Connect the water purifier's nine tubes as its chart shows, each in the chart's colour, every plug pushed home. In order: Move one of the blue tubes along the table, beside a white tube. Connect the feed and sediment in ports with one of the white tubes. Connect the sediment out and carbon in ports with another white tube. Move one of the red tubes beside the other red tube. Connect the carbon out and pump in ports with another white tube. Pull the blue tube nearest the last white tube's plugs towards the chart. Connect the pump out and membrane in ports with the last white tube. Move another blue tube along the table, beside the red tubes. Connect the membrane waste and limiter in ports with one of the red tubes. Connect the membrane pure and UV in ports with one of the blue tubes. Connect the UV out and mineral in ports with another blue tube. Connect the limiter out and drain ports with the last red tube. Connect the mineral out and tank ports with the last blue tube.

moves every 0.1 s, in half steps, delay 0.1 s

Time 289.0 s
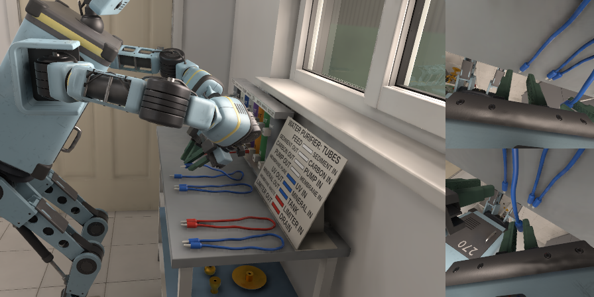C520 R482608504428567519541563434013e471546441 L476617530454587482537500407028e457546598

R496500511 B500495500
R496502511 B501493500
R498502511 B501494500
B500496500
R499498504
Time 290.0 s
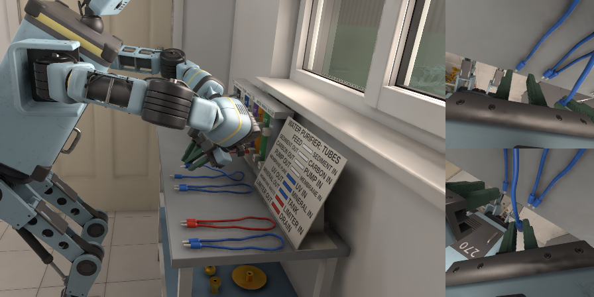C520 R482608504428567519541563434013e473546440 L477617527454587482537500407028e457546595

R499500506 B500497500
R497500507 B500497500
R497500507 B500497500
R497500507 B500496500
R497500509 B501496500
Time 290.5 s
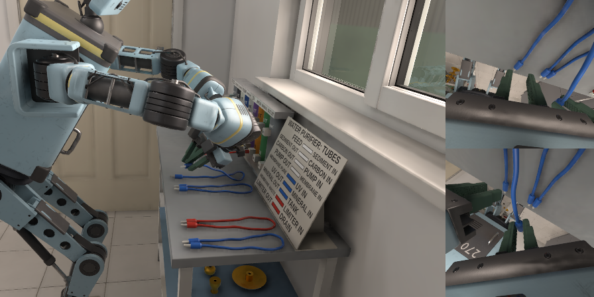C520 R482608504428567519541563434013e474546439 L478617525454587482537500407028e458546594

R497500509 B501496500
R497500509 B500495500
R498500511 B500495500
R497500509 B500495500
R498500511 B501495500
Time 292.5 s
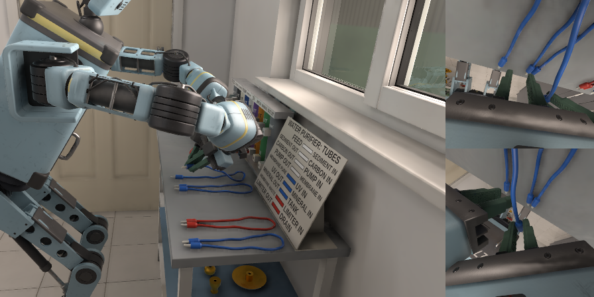C520 R483607502428565525537567435013e478547432 L481617516456587476539494408028e461546589

R489502520
B500498500
R489500516
R489502516 B500498500
hold
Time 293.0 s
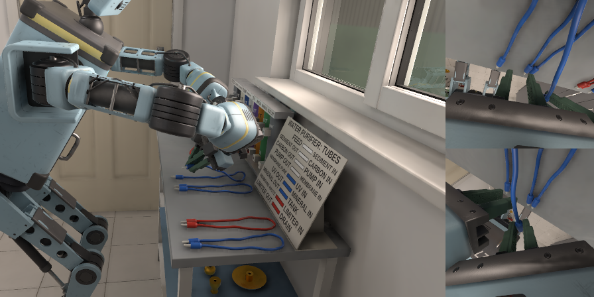C520 R483607502428564526537567436013e479547431 L481617516457586474540493408028e461546589

hold
hold
hold
R488502514
hold
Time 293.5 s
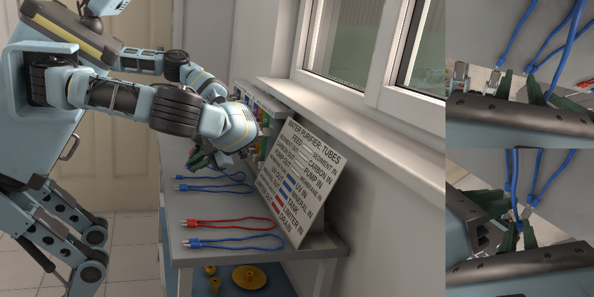C520 R483607502428564526537567436013e479547430 L481617515457586474540492409028e461546588

hold
hold
R491502504 L486500501519516507500
R493502493485488495500 L474500511522528508500
R500502478 L463500521524540508500
R506500468487494498500 L456498526523548506500
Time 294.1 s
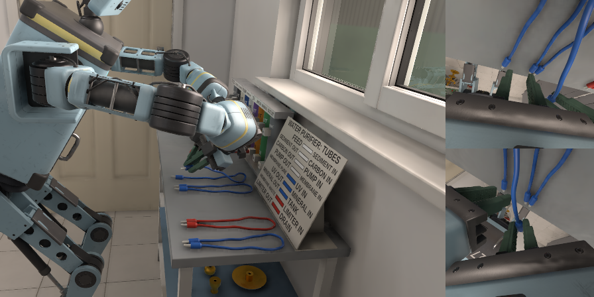C520 R482608501429567521541564435013e479547430 L479617518453586482530497405028e461546587

R506500466490496500500 L460500528521544502500
R506500475496500499500 L474500525513530502500
R503500485498500498500 L486500515506516501500
hold
L498500502
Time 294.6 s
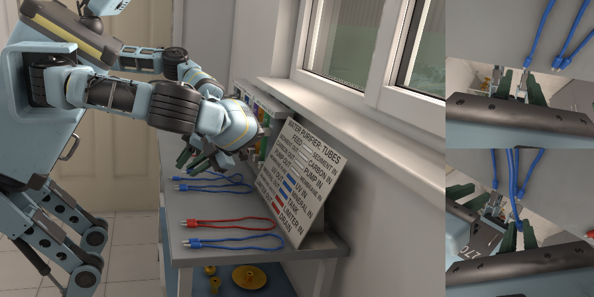C520 R484608494429569516543560432013e478545429 L472617523450586504504507400028e461544583

hold
hold
hold
hold
hold
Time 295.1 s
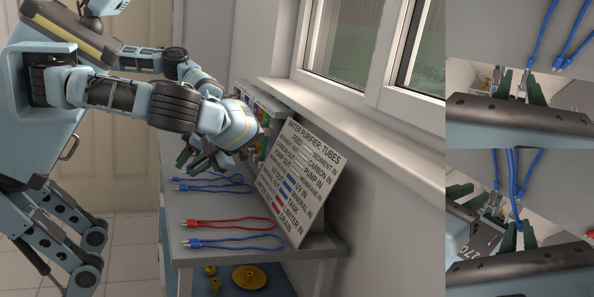C520 R484608494429569516543560432013e478545429 L472617524450586505504508400028e461544583

L498512490496500501500
L499526482492502499500
L498542480490502500500
L499552484492500499500
L498546490
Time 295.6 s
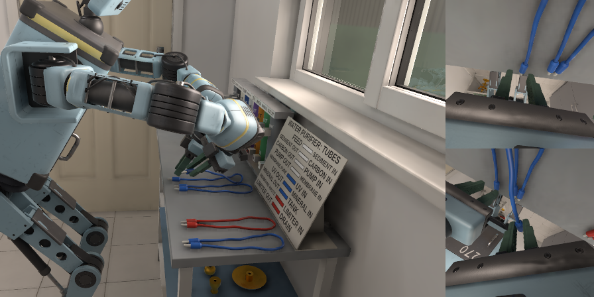C520 R484608494429569516543560432013e478545429 L471624520449586500503502400028e461548581

L499528496
L500512498
L502506500
hold
hold
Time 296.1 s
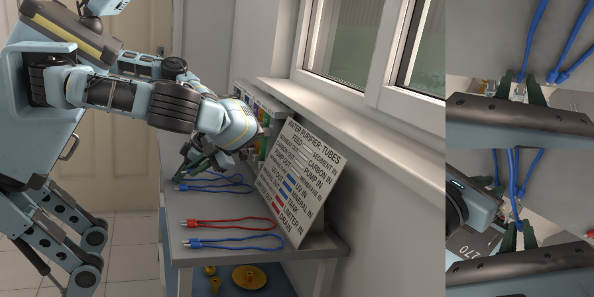C520 R484608494429569516543560432013e478545429 L471628519449586500503501400028e461552580

hold
L502506500500500498472
hold
L500506500
hold
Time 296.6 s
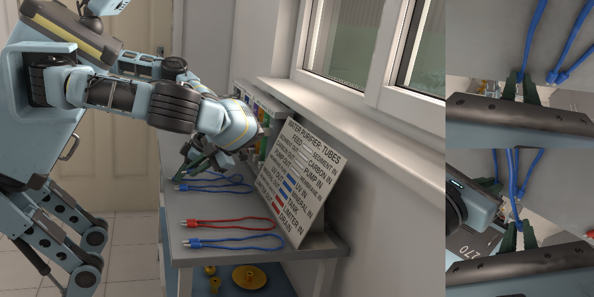C520 R484608494429569516543560432013e478545429 L471628519450586499503501400013e461552580

hold
R502496487498496498500 L500498500
R503492473495490497500 L500490500
R504484455491478494500 L499470506500506500500
R504478444486468490500 L497454519500514500500
R504472444485458484500 L497444539500528500500
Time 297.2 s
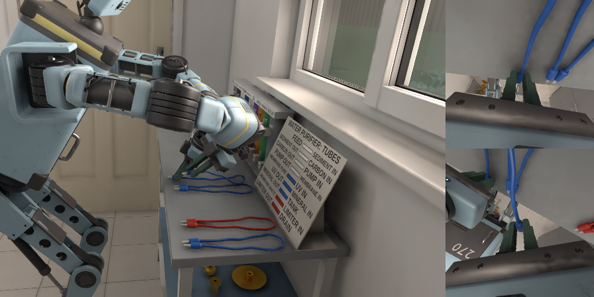C520 R484606489430571507550556434013e477543428 L471626520450587500501501400013e461550581

R505468450483452483500e502456510 L498438557500542502500
R507466462482450479500 L497436574500556502500
R508466476486450476500 L498438588500566500500e497442539
R507466484487450476500 L497438594500572500500e492436546
R506466489489448475500 L495438596502572500500
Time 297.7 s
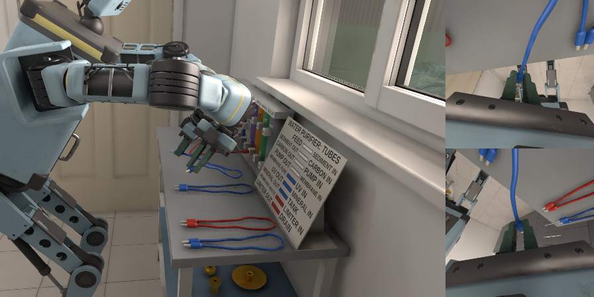C520 R486598477449581470583535456013e477533429 L471609536454587521459500409013e461537589

R506466489493448475500e491448508 L495440596502572500500
R506466489497450474500e484442501 L497440596500572500500
R507466495500448476500 L501440593500574500500
R509468504500444480500 L504444591502574500500
R517472525501438484500 L513452583502578500500e465454565
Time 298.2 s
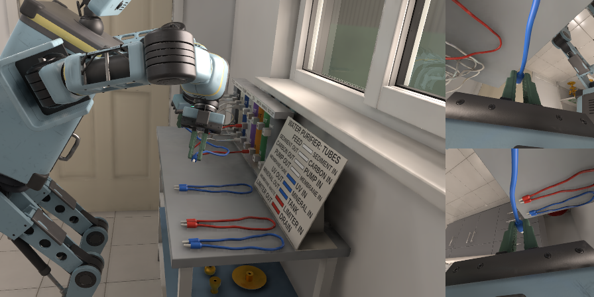C520 R487589474491586450599511500013e474520430 L470593562478587544410500455013e456522606

R523476547504432487500 L523462573502580500500e463462566
R530478574503422493500 L535470567502584500500e462474568
R535482593502416498500 L541478560500586500500e458486573
R537484603500412500500 L547482557500588500500e450492582
R538484607500412502500 L549482556500590498500e440498586
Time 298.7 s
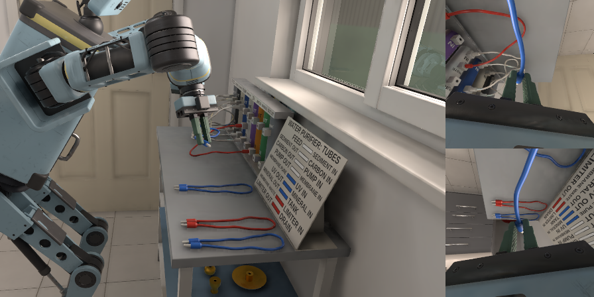C520 R494583489532586461577500563013e475514437 L478583582515587548405500530013e446513626

R538484611500412502500e514510530 L547482555502590498500
R537486615500412502500e513512526 L545484555502588500500
R533488604500420500500 L542484549502580500500
R530488586502432500500 L536486542500568498500
R521492559502452502500 L526490530500550498500
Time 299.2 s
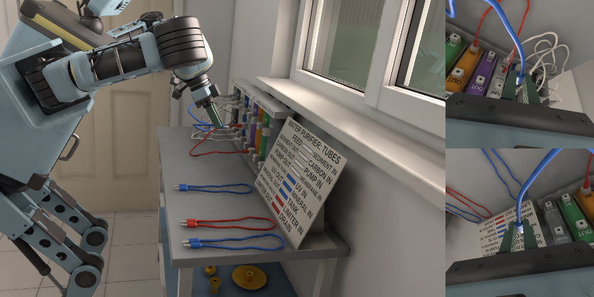C520 R504578518550586495508501600013e478515446 L490579596545587522456500590013e428516649

R514496534500468502500 L518494519500532500500
R507498515500484500500 L508496509502516500500
hold
R500500500 L500500500500500500500
hold
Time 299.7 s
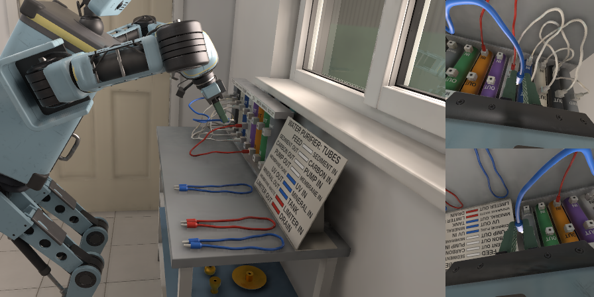C520 R507577527549586509481501598013e479517447 L494577600550586509482500598013e421520656

hold
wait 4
B500501500
B500506500
B500514500
B500522500
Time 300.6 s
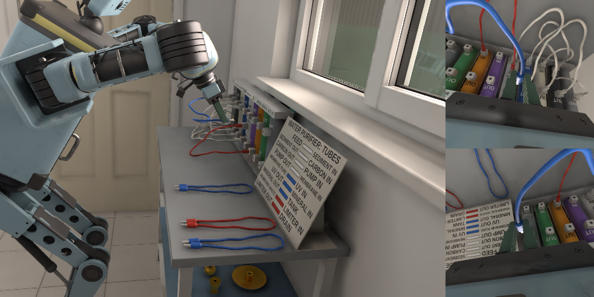C520 R507577528549587509482500598013e479517448 L494577601550586509481500598013e421520657

B500527500
B500529500
B500526500
L500500498 B501520500
B501512500
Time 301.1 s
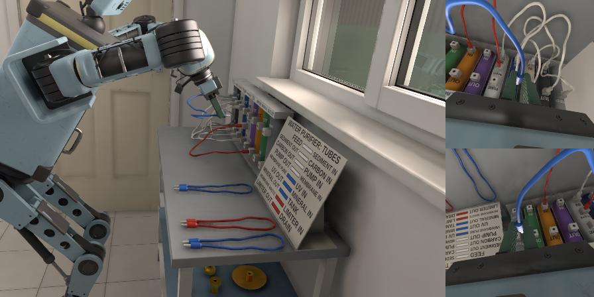C520 R505577542549587509482501598013e476517461 L491577615550586509481501598013e418520671

hold
hold
hold
hold
hold
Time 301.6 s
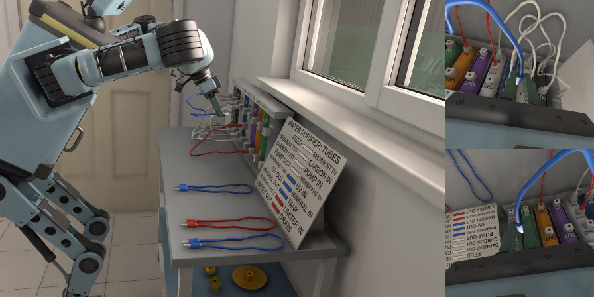C520 R504577544549587509482500598013e476517464 L491577617550586509481500598013e418520673

hold
hold
hold
hold
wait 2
R499496508 L500500502
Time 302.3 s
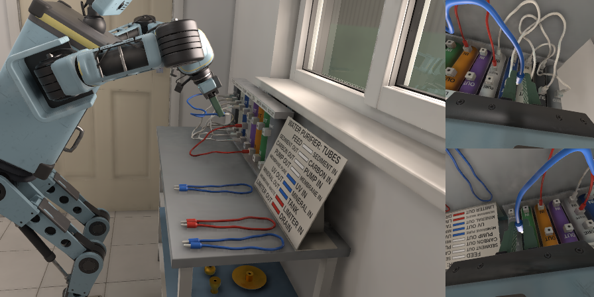C520 R504577544549587509482501598013e476517464 L491577618550586509481500598013e417520673

R498492521 L499500506
R497486539500502500500 L498502513
R498482555 L499502516
R498478569500502500500 L500502520
R498480578 L498502525
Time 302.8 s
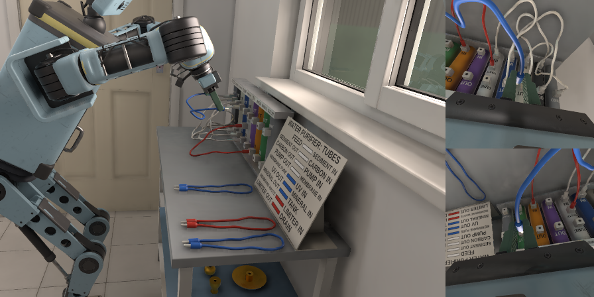C520 R504574554549587508483501598013e477515472 L491577620550586509481500598013e416521675

R499486584500502500500 L498502525
R503494583e495496582 L498502525
R507504572502502500500 L498502525
R509514559 L498502525
R512530545 L500502522
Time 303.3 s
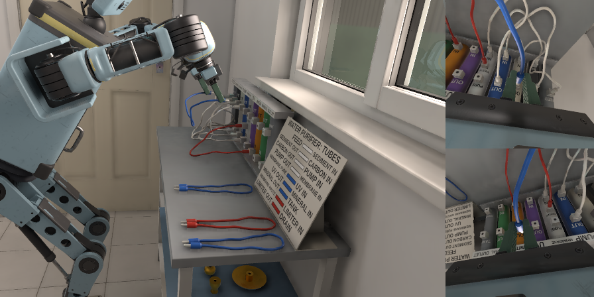C520 R505572575549587507485500599013e477514493 L490578627550586509481501598013e411523678

R516540530502498500500 L500502522
R517550517502496500500 L498500525
R520556511 L498500525
R526576509500496500500 L498502525
R533598512 L498502525
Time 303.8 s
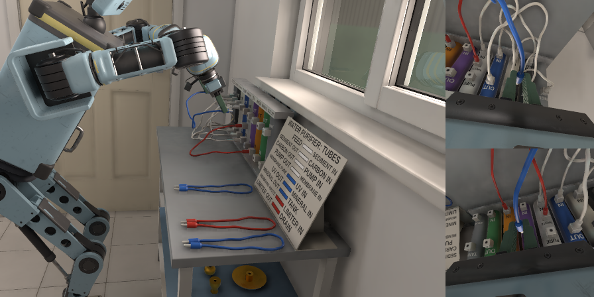C520 R510585581548587509483500599013e478522501 L490578633550586509481501598013e407525681

R541618513502496502500 L500502524
R543624513502496500500 L500502524500500502500
R534602510502496500500 L500502520e489498504
R524568508 L497500519
R513538506 L498500513
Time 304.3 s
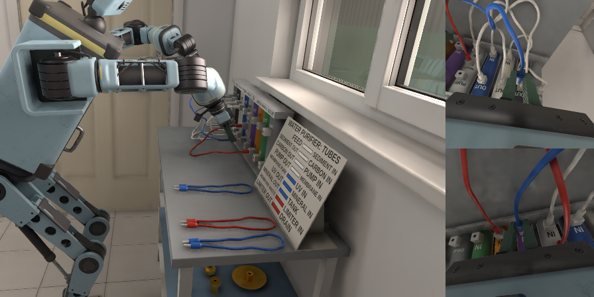C520 R520614584547587511481499598013e480541507 L490579640549587509481500598013e403526682

R507522503 L499500508
R504510501
hold
hold
hold
hold
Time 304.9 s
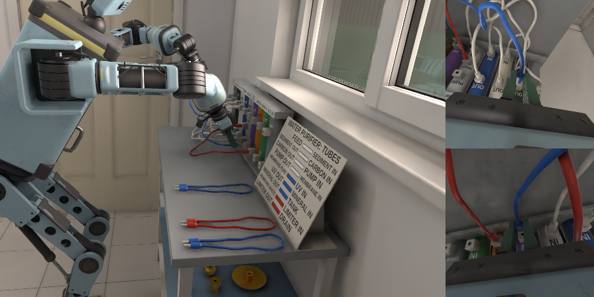C520 R521618585548587511480498598013e479545508 L490579641549587509481500598013e402527683

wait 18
R506500501500498498500
R513500502
R517500503
R517500505
R521500504
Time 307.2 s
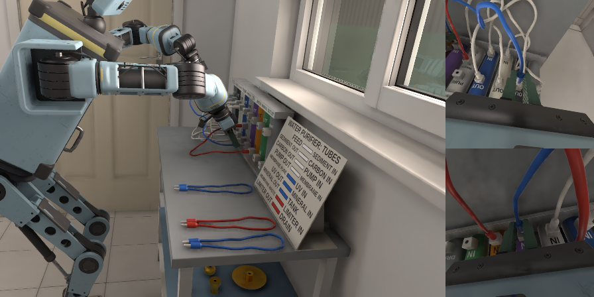C520 R524618585548587511480499598013e479546509 L490579641549587509481500598013e402527683

R525500504
R532498506502500498500
R534496508
R532496506
L502502502500500500500
